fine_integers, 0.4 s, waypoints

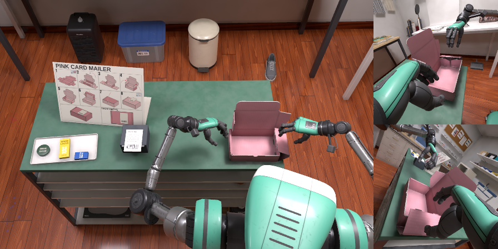R 522 -128 980, 8 39 -92, 25 88 40, 63, tips 15 8 124, 23 85 125, 6 86 125, -10 40 66, -22 39 60. L 485 165 992, -23 -49 -84, -67 71 -23, 39, tips 15 -22 124, 21 -74 125, 4 -76 125, -12 -76 121, -27 -78 109. Base. Camera -267 216 2237, 55 6 -83, 8 -100 -2
52161,-12765,97967,4096,30206,6369,6253,1540,816,12396,2350,8546,12529,626,8590,12531,-976,3989,6610,-2156,3942,5955,48490,16521,99216,9077,-25261,5535,3866,1522,-2155,12422,2108,-7431,12542,405,-7610,12510,-1232,-7574,12124,-2740,-7816,10938,0,0,0

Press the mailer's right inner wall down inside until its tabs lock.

52645,-17513,96147,564,30000,9338,6274,1543,795,12395,2347,8565,12529,623,8595,12527,-984,3992,6556,-2136,3944,5960,47382,11870,98868,12573,-25466,3081,4121,1451,-1874,12487,2108,-7531,12542,402,-7597,12493,-1234,-7552,12121,-2748,-7822,10941,-1,-1,-1
